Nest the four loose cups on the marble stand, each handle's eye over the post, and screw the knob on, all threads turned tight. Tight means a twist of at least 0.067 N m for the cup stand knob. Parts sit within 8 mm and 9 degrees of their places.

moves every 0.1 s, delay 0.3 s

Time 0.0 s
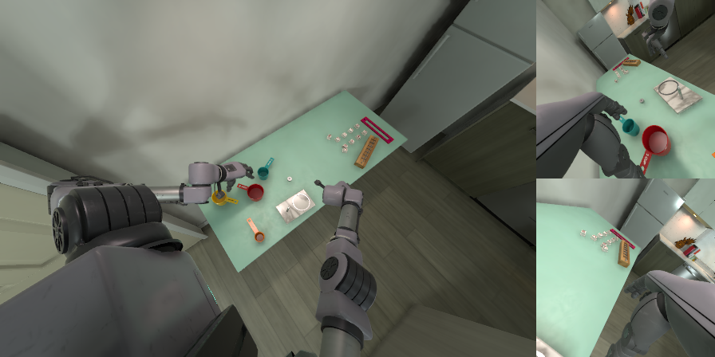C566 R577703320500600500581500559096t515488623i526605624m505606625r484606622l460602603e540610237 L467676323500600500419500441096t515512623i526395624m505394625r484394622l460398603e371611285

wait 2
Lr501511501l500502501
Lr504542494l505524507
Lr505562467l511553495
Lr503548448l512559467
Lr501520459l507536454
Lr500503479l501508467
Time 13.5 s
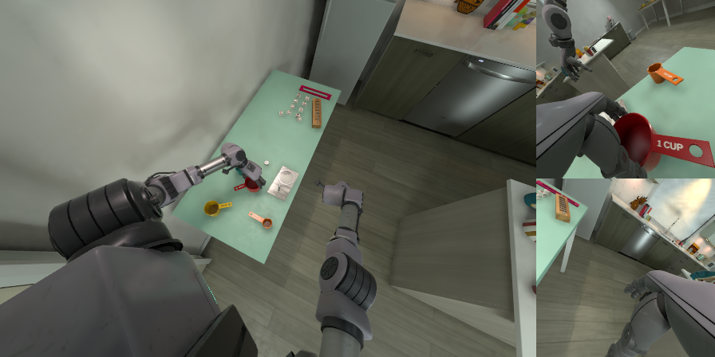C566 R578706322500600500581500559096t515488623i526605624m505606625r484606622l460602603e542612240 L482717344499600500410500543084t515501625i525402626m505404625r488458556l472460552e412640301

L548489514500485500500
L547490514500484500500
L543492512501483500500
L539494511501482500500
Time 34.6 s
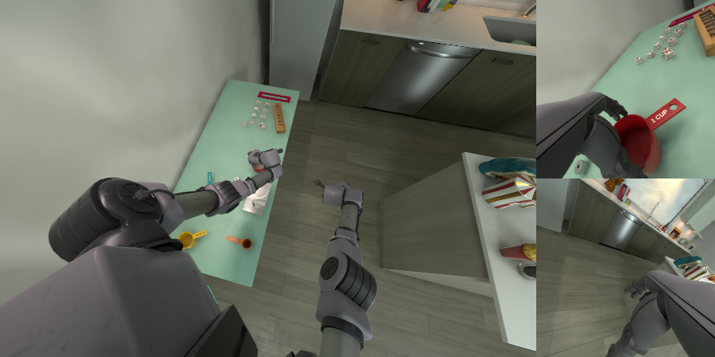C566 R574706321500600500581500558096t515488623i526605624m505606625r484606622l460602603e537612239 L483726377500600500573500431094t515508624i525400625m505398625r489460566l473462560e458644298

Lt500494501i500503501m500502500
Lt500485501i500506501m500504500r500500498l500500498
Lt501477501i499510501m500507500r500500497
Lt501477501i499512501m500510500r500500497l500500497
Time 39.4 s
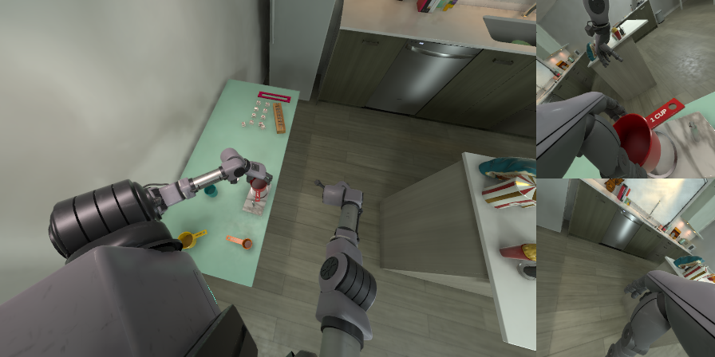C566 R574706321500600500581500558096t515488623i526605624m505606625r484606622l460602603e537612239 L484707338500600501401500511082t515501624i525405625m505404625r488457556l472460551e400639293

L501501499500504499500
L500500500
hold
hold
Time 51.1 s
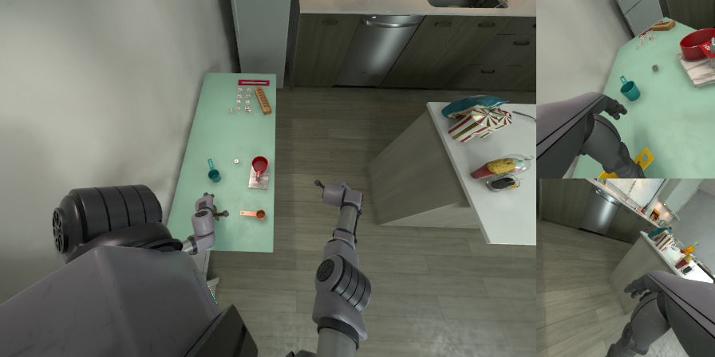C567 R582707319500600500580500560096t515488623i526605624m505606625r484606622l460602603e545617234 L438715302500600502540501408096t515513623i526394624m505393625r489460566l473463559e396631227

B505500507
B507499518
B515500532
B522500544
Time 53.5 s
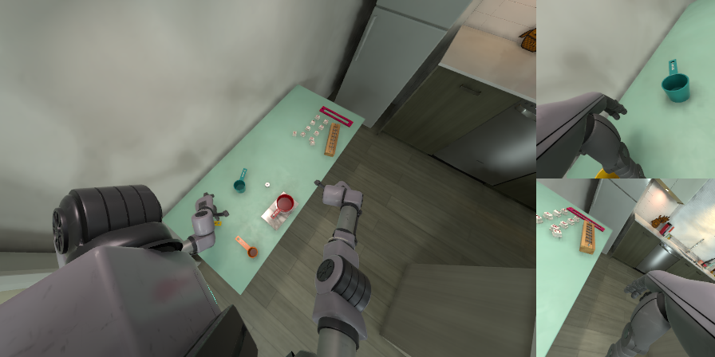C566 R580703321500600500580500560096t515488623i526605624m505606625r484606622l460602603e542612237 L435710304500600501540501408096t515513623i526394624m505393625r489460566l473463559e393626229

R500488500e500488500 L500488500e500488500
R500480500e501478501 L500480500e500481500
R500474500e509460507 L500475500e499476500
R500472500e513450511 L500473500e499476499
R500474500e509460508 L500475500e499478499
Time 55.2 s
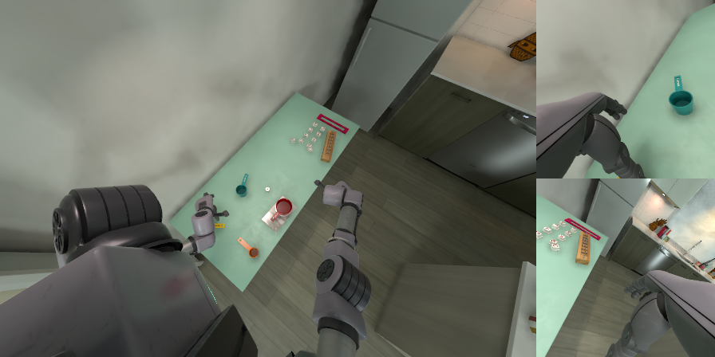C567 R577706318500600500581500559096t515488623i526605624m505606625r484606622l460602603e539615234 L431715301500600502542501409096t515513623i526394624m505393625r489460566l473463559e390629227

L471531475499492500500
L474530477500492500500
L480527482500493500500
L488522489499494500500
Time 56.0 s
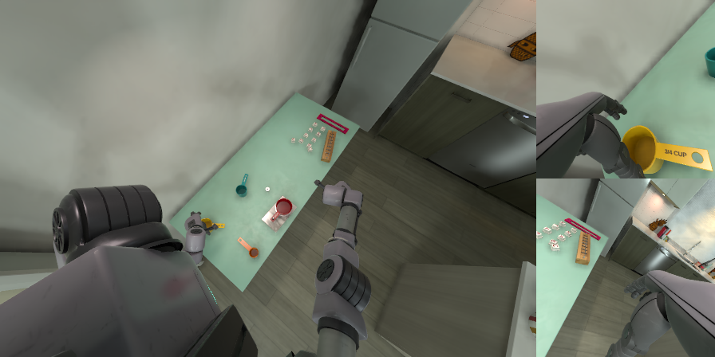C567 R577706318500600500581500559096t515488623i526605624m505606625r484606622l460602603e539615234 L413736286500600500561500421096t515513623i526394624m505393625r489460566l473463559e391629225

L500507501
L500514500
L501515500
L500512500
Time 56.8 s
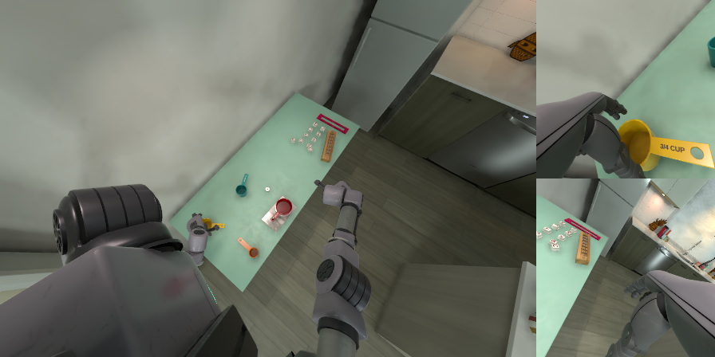C567 R577706318500600500581500559096t515488623i526605624m505606625r484606622l460602603e539615234 L413743286500600500561500421096t515513623i526394624m505393625r489460566l473463559e394633227

hold
hold
Lt500495501i499506501m500502500
Lt500492501i499509501m500505500
Lt500492501i499508501m500506500
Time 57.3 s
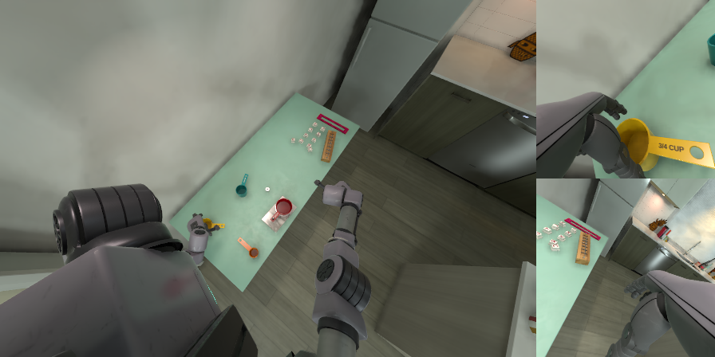C567 R577706318500600500581500559096t515488623i526605624m505606625r484606622l460602603e539615234 L413744286500600500561500421096t515513623i526394624m505393625r489460566l473463559e395633227

Lt500495501i499506500m500506500
Li499506500m500506500
Li499506500m500506500
Li499506500m500505500
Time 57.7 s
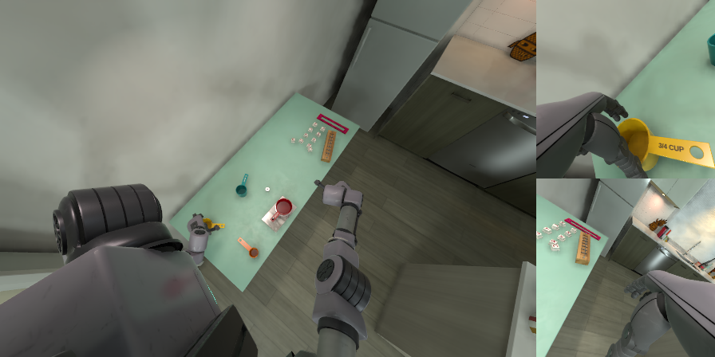C567 R577706318500600500581500559096t515488623i526605624m505606625r484606622l460602603e539615234 L413744286500600500561500421087t515505624i525405625m505400625r489460566l473463559e395633227

Lt500499499i499506500m500505500
Lt500497499i499506500m500505500
Lt500496500i499506500m500505500
Lt500501500i500501500m500505500
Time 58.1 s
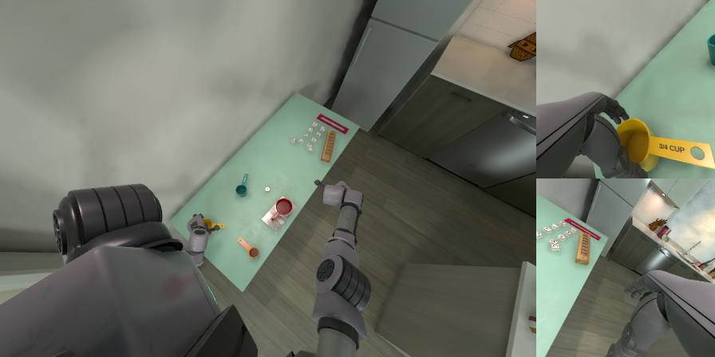C567 R577706318500600500581500559096t515488623i526605624m505606625r484606622l460602603e539615234 L413744286500600500561500421078t515503625i524413625m505407625r489460566l473463559e395633227

Lm500505500
Lm500505500
Lm500505500
Lt500495501i500502500m500501500
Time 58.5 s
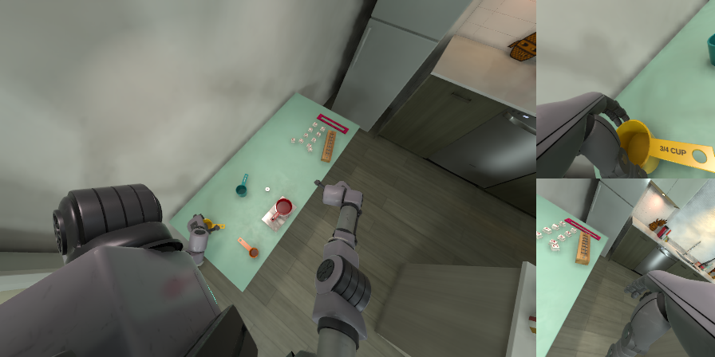C567 R577706318500600500581500559096t515488623i526605624m505606625r484606622l460602603e539615234 L413744286500600500561500421075t515504624i524414625m505413625r489460566l473463559e395633227

Lt500486501i500506500m500503499r500500498l500500498
Lt500479501i499509500m500507499r500500497
Lt500479501i499510500m500509499r500500497l500500497
Lt501480501i499511500m500511499r500500497
Lr500500497l500500498
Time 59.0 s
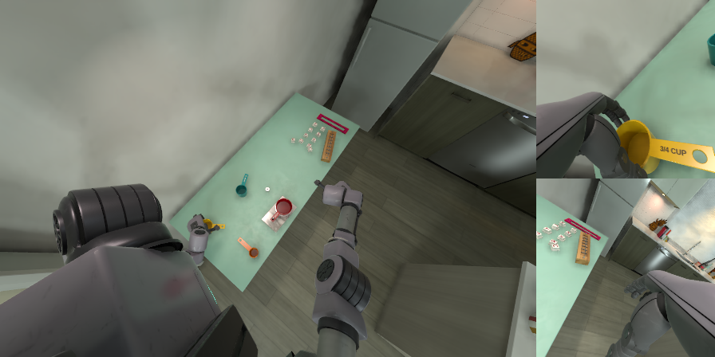C567 R577706318500600500581500559096t515488623i526605624m505606625r484606622l460602603e539615234 L413744286500600500561500421072t515501624i524415625m505414625r489460564l473462558e395633227

Lr500500497l500500498
Li499510499r500499497l500500498
hold
L500499500500501500500r500499498l500499498
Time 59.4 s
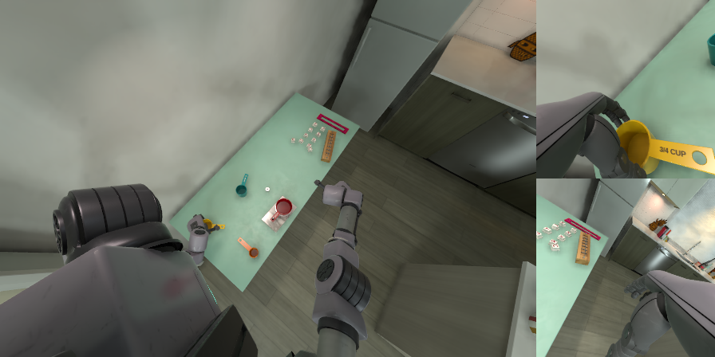C567 R577706318500600500581500559096t515488623i526605624m505606625r484606622l460602603e539615234 L413744286500600500561500421071t514502624i524416626m505415625r489460560l473462555e395633227

L502494500500505500500
L504489501500510500500
L508489502500515500500t503479500r500499499l500499499
L512491503500518500500
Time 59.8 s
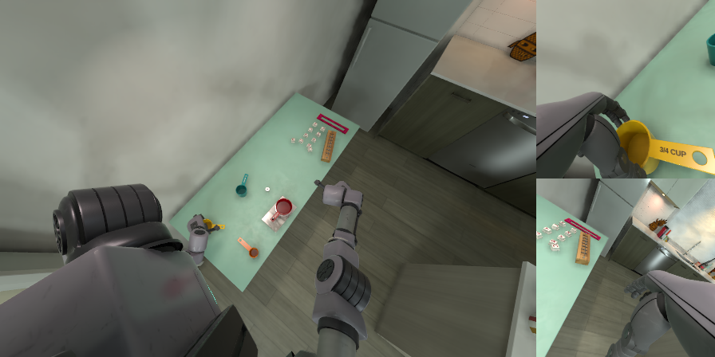C567 R577706318500600500581500559096t515488623i526605624m505606625r484606622l460602603e539615234 L414743286500600500558500419071t514502624i524416625m505415625r488459557l473462553e394633227

L517491504500519500500
L521491505500519500500t501479501r500499499l500499499
L525491506500519500500
L527491506500518500500
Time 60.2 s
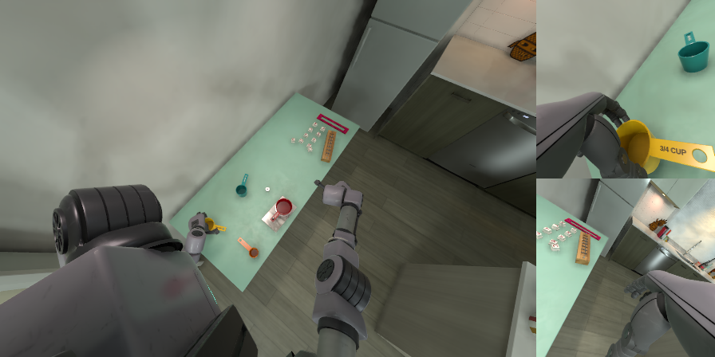C567 R577706318500600500581500559096t515488623i526605624m505606625r484606622l460602603e539615234 L418739287500600500540500408071t516502624i524416625m505415625r488458556l472461552e391630226

L530490507500518499500
L532490507500519499500
L536489509500519499500
L537489509500518500500
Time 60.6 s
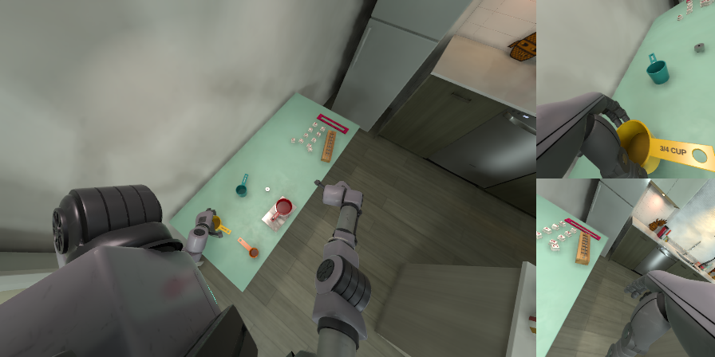C567 R577706318500600500581500559096t515488623i526605624m505606625r484606622l460602603e539616234 L430735290499600500510500401071t516502624i524416625m505415625r488457556l472460551e391630226

L539489509500519500500
L540489509500519500500
L542489510500519500500
L543489510500519500500
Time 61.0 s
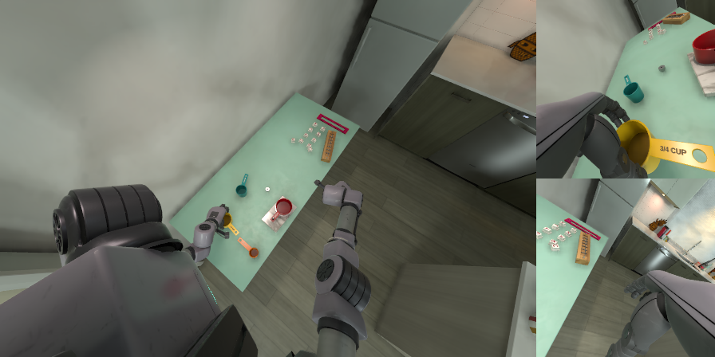C567 R577706318500600500581500559096t515488623i526605624m505606625r484606622l460602603e539616234 L444731293499600500486500401071t516502624i524416625m505415625r488457556l472460551e393632226

L542490510500518500500
L542490510500518500500
L542491510500519500500
L543491510500520500500
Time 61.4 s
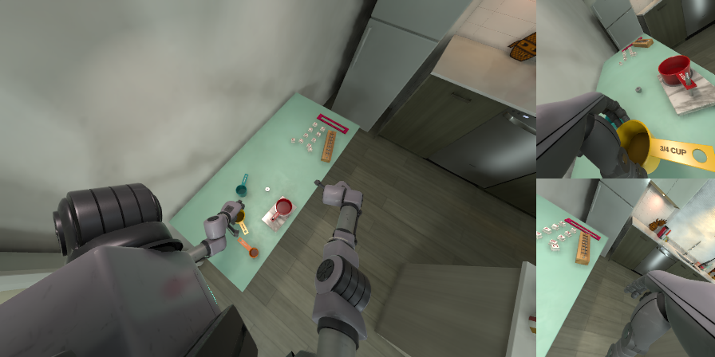C567 R577706318500600500581500559096t515488623i526605624m505606625r484606622l460602603e539616234 L464726298500600500456500410071t516502624i524416625m505415625r488457556l472460551e404638226

L542492509500519500500t500479500
L542492509500519500500
L540493509500519500500
L539494510500520500500
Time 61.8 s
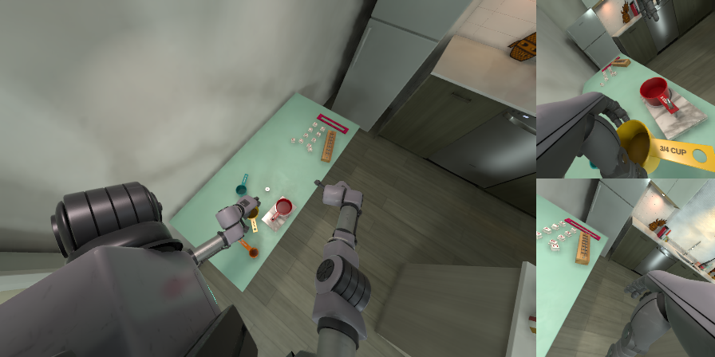C567 R577706318500600500581500559096t515488623i526605624m505606625r484606622l460602603e539616234 L482722302500600500433500426071t515502624i524416625m505415625r488457556l472460551e414644229

L537496509500519500500
L534497509500519500500
L533499508499519500500
L529500508499519500500
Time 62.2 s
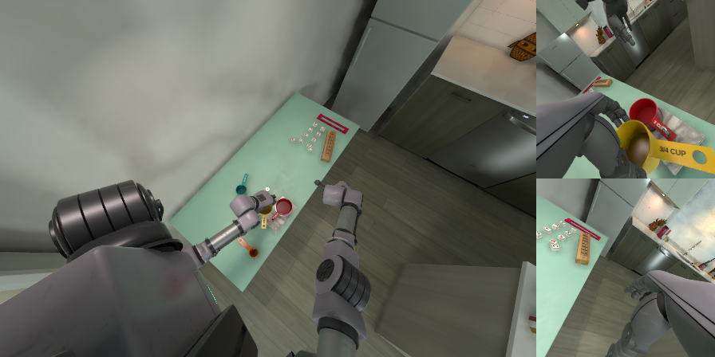C567 R577706318500600500581500559096t515488623i526605624m505606625r484606622l460602603e539616234 L497720305500600501417500444071t515502624i524416625m505415625r488457556l472460551e422649235

L526501506500519500500
L523503505500518500500
L520505505500518500500
L517506505500518500500
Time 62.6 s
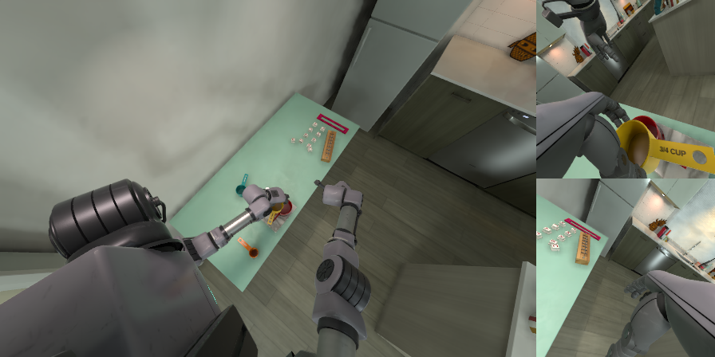C567 R577706318500600500581500559096t515488623i526605624m505606625r484606622l460602603e539616234 L512720309500600500404500473071t515502624i524416625m505415625r488457556l472460551e434653248

L512509504500516500500
L508511502500512500500
L504508501500507500500
hold
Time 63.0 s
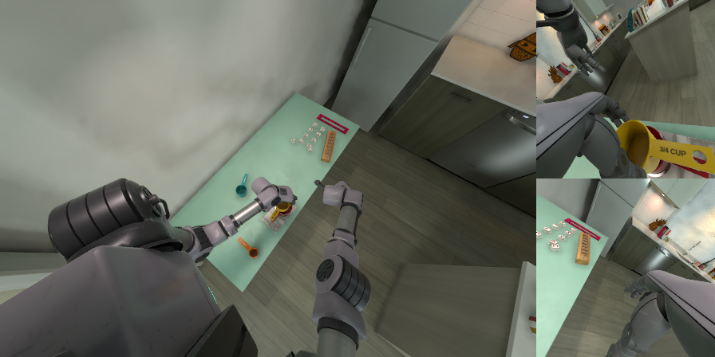C567 R577706318500600500581500559096t515488623i526605624m505606625r484606622l460602603e539616234 L519722311500600501400500496071t515502624i524416625m505415625r488457556l472460551e439654255

hold
L500500500t502479501m500510498
hold
L501503499500500499500
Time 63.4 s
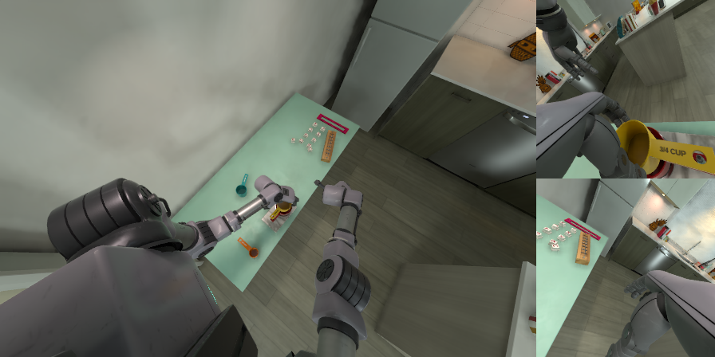C567 R577706318500600500580500559096t515488623i526605624m505606625r484606622l460602603e539616234 L520725311500600501400500504071t515502624i524416625m505415625r488457556l472460551e442654260

L502505498500499498500
L502510499500499498500
L501514499
L500515500
L500515500
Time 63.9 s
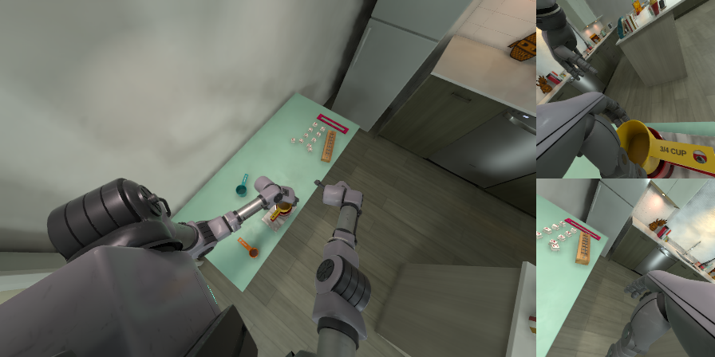C567 R577706318500600500581500559096t515488623i526605624m505606625r484606622l460602603e539616234 L521726311502600501400501504071t515502624i524416625m505415625r488457556l472460551e442654260

L500512501
L500510500
L500508500
L500507500
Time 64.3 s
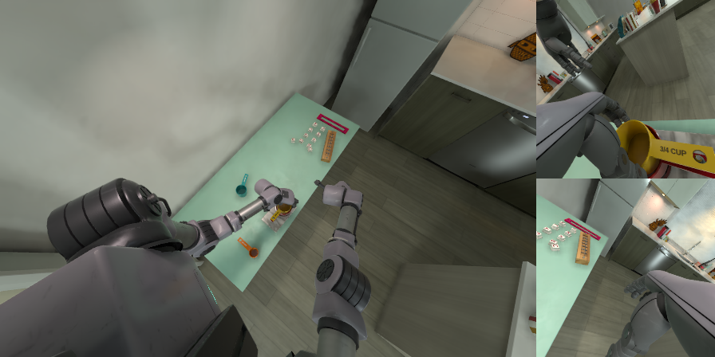C567 R577706318500600500581500559096t515488623i526605624m505606625r484606622l460602603e539616234 L521732311502600501400502504071t515502624i524416625m505415625r488457556l472460551e444654261

L500507500
L500505500
L500503499
L500501500
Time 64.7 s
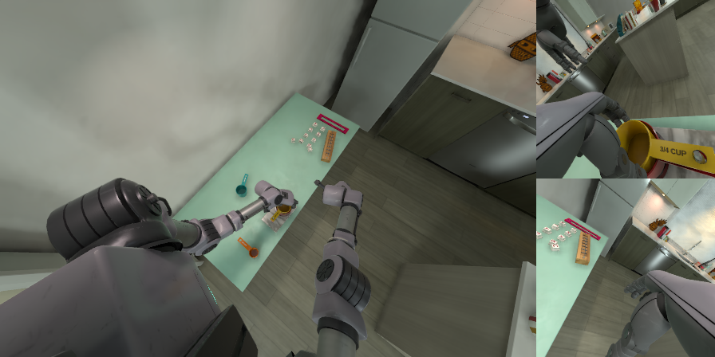C567 R577706318500600500581500559096t515488623i526605624m505606625r484606622l460602603e539616234 L521736311502600501400502504071t515502624i524416625m505415625r488457556l472460551e445654262

hold
hold
Lt501489501i500505500m500505499
L500499500t499500500i500501500m500501500
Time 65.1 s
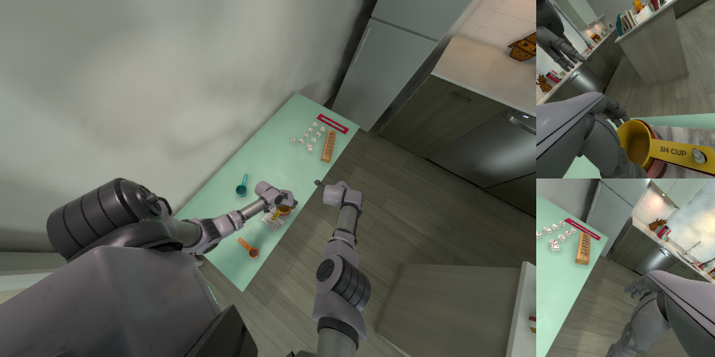C567 R577706318500600500581500559096t515488623i526605624m505606625r484606622l460602603e539616234 L521738311502600501400502504071t515502624i524416625m505416625r488457556l472460551e445654263

L500498500t500501500i500499500m500499500
L500498500
L500497500t501500500i500499500m500499500
L500495500500499500500i500499500m500499500
L499489500500496500500t500504500i501495500m500495500
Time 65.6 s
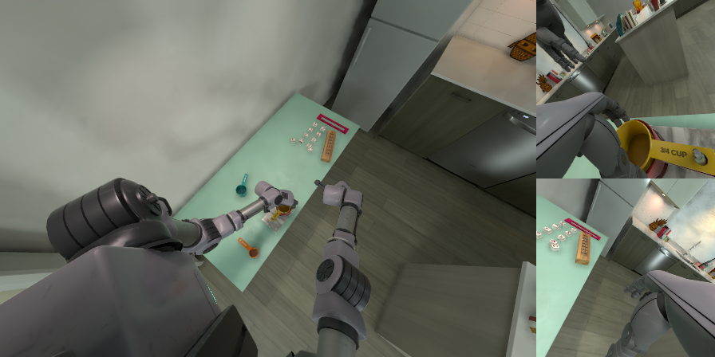C567 R577706318500600500581500559096t515488623i526605624m505606625r484606622l460602603e539616234 L521737311502600501400502503075t515504624i524415625m505414625r488457556l472460551e445654262

L498485500500491500500t500508499i501488500m500488500r500502504l500501504
L496487501500486500500i501490501m500486500r500501505
L494492502500483500500t500503500i501491500m500491500r500501505l500501505
L493495503500481500500t500499501r500501505l500501504
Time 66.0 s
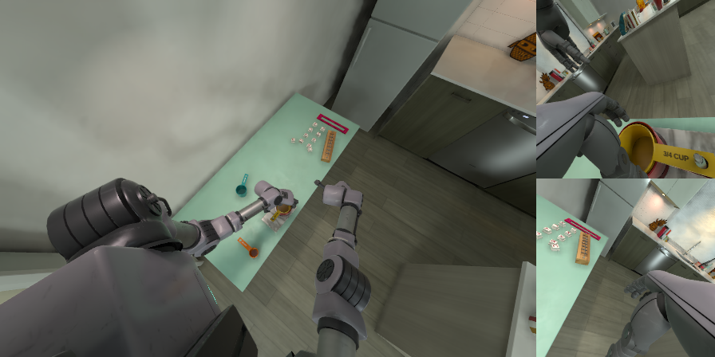C567 R577706318500600500580500559096t515488623i526605624m505606625r484606622l460602603e539616234 L521733311502600501400502497086t515509624i525408626m505408625r488457557l472460552e443654259

L492496504500481501500t500498501r500501505l500501504
L489496505500481501500t500497501r500501504
L488496506501481500500t500497501
L486498505501480500500
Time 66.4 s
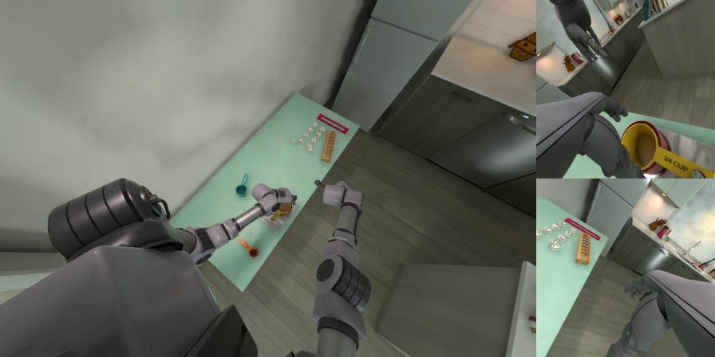C567 R577706318500600500580500559096t515488623i526605624m505606625r484606622l460602603e539616234 L518730312502600501404502474096t515511623i525400626m505399625r489459563l473462557e441654254

L485498506500480500500
L483499507500481500500
L482499508500481500500
L481500507500481500500
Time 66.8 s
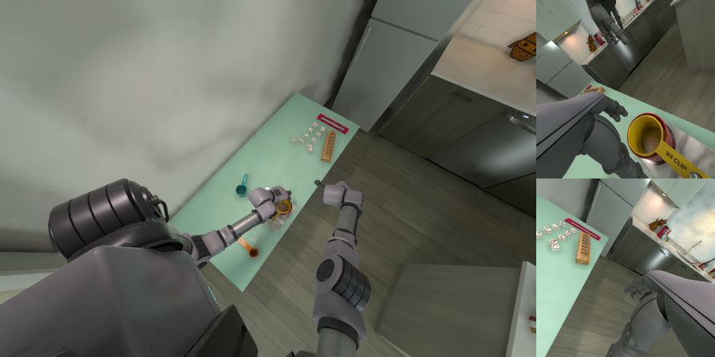C567 R577706318500600500580500559096t515488623i526605624m505606625r484606622l460602603e539616234 L513729314501600501415502448094t515508624i525399626m505399625r489460566l473462559e438653249

L481499508500481500500
L481500509500481501500
L480501509500480501500
L479501509500481500500
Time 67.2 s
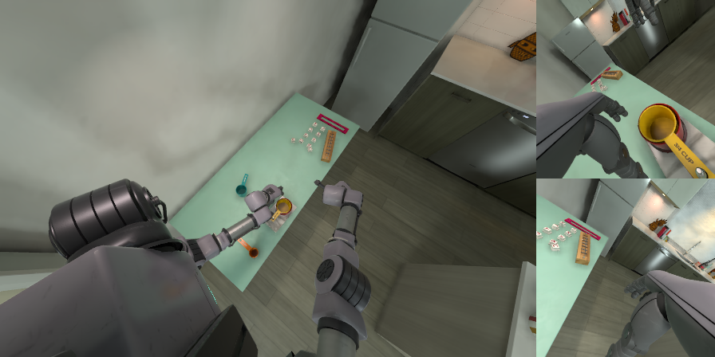C567 R577706318500600500580500559096t515488623i526605624m505606625r484606622l460602603e539616234 L504728318501600501435501424094t515508624i525399626m505399625r489460566l473462559e434653245

L478501509500481500500
L478501509501481500500
L478502509501480500500
L478502509500480500500
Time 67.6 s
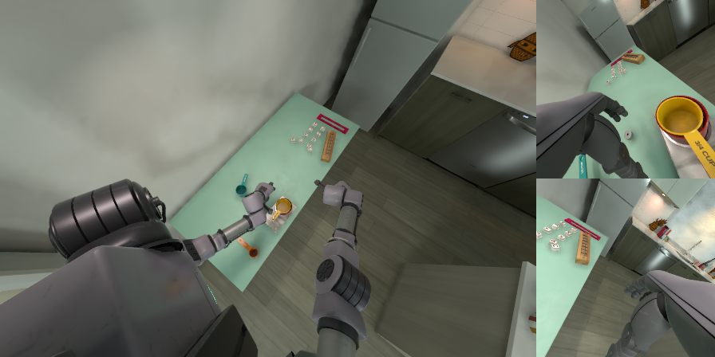C567 R577706318500600500580500559096t515488623i526605624m505606625r484606622l460602603e539616234 L495729322500600501459501409094t515508624i525399626m505399625r489460566l473462559e430652246

L478502510500481500500
L478503510500481500500
L478503509500481500500
L480502509500481500500
